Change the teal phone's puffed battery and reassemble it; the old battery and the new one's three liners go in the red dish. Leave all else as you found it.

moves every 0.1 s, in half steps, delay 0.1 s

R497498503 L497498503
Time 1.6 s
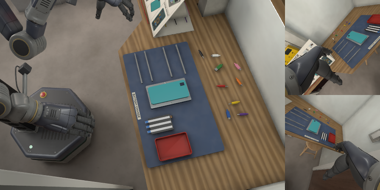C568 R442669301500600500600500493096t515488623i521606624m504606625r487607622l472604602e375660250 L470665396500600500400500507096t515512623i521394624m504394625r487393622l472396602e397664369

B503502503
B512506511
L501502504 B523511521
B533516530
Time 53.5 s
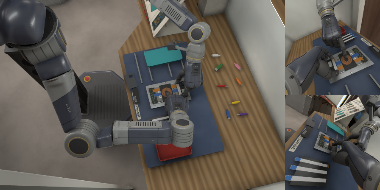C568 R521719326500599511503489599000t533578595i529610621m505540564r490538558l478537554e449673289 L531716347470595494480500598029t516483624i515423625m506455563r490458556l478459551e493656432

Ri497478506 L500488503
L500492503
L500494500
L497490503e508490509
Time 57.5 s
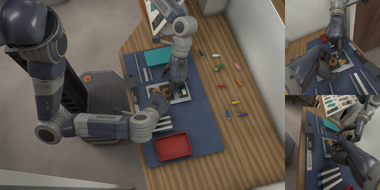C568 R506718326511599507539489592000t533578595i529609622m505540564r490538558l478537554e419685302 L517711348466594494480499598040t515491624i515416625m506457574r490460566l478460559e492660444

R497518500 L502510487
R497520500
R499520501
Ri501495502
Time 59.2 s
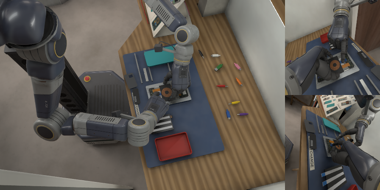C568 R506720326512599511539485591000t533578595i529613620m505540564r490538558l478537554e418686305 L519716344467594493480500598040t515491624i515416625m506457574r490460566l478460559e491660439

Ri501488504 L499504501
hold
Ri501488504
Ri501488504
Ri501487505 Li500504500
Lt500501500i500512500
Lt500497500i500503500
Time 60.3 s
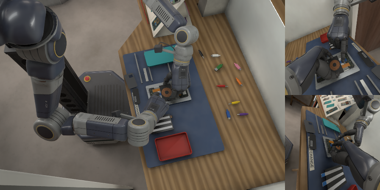C568 R506720326512599511539485591000t533578595i529611621m505540564r490538558l478537554e418686305 L519716344467594493480500598033t516486624i515420626m506457573r490460564l479460558e491661438

Lt500489499i501513499m500500497r500500497l500500498
Ri501488503 Lt500488498i501514498m500500497l501499498
Ri500487503 Lt500487498i501515498m500500497r500499498l501499498
Lt500485498i501516498m500500497r500499498l500499498
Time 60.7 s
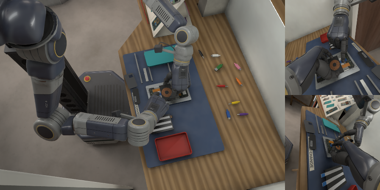C568 R506720326512599511539485591000t533578595i529611621m505540564r490538558l478537554e418686305 L519716344467594493480500598033t516486624i516419626m506457568r490460561l479460555e491661438

Lt500484498i501518497r500499498
Ri500486504 Lt500483498i501519497m500499498r500499498l500499498
Lt500482497i501520497m500499498
Ri500485505 L500502503t501480497i502521497r500499498
L500500503
L500498503
L499496501i502522496m500499499r499499499l500500499
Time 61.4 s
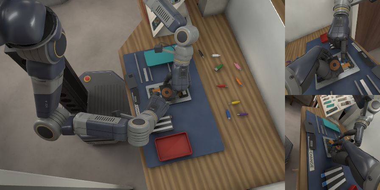C568 R506720326512599511539485591000t533578595i529611621m505540564r490538558l478537554e418686305 L519716344467594493480500598033t516486625i516419626m506456564r490458557l478458552e491661438

L499494501
Ri500485505 L499492501
L499488501
Ri500484505 L499486501
Ri500485504 L499484501
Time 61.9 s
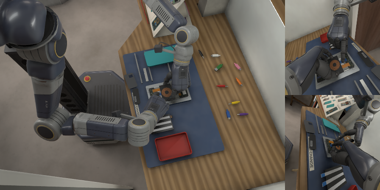C568 R506720326512599512539485591000t533578595i529611621m505540564r490538558l478537554e418686305 L519716344467594493480500598034t515486625i515419626m506455563r490457556l478458551e491661438

L498488504
L498488510
Ri500485504 L496484517
L489486539e502502544
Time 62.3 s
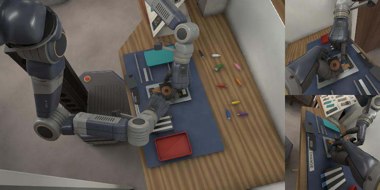C568 R506720326512599511539485591000t533578595i529610621m505540564r490538558l478537554e418686305 L518712345467594493480500598034t515486625i516420626m506455563r490457556l478458551e492660440

L477494561e493512568
L458500573e480524582
L440502574e470530586
L428504570e461532583
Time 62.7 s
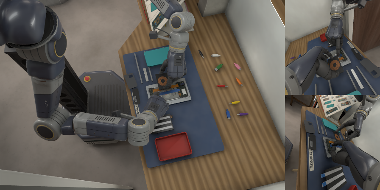C568 R506720326512599511539485591000t533578595i529610621m505540564r490538558l478537554e418686305 L513711356467594493480500598034t515486625i516420626m506455563r490457556l478458551e490663454

L421506565e453532577
L419506562e446530569
L417506560501500501500e441526566
L420506558e438524560
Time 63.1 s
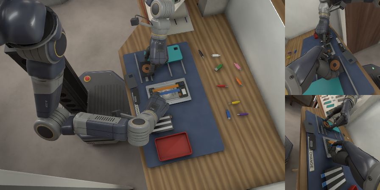C568 R506720326512599511539485591000t533578595i529610621m505540564r490538558l478537554e418686305 L497712371467594493479501598034t515486625i516420626m506455563r490457556l478458551e479670472

L427508554e439520555
L445518541
L466526525
L484530512
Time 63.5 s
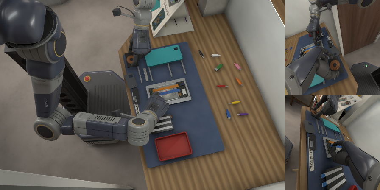C568 R506720326512599511539485591000t533578595i529610621m505540564r490538558l478537554e419686305 L481714383467594492479501598034t515486625i516420626m506455563r490457556l478458551e466675483

L496528504501500501500
L500520500
L500512500
L500506500
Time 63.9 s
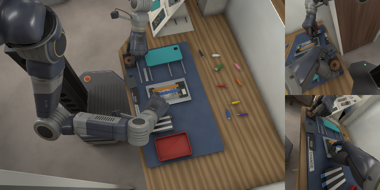C568 R506720326512599511539485591000t533578595i529610621m505540564r490538558l478537554e419686305 L479719384466594493479500598034t515486625i516420626m506455563r490457556l478458551e462676484

hold
hold
R497504497i501484504 Lt501483498i501518498m500501500
R499492499 L500500500t499499501i499502501m500502504r500501504l501502502
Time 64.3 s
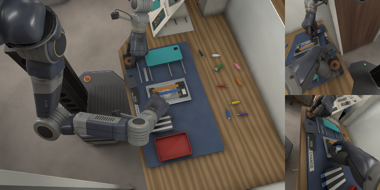C568 R506720326512599511539485591000t533578595i529610621m505540564r490538558l478537554e419686305 L479720384466594493479500598034t516486625i516420626m506455563r490457556l478458551e462676484

R499482499i501486503 Lt499516501i499485501m500502508l500501504
R500476497491498502500 L499498501t499521500i499481500m500499508r500502508l500502505
R507480499494490502500i499500500 L499494501t500521498i500477497m500500506
R516488499497484503500i499509498 L499492501t500510498i500490497m500500504l500500502
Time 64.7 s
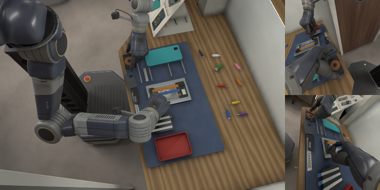C568 R506716326510599507538490592000t533578595i530595625m505540564r490538558l478537554e420685302 L480719384466594493479500598058t515503626i515404627m506456571r490459563l478460556e462677484

R520496498499482501500i499511497 L499490501t500503499i500497499r500500502l501500502
R521498500499480501500i500511497 L499486501
R521498500499480501500 L500472500500498500500l501500502
R521498500499482501500 L502462496500494500500
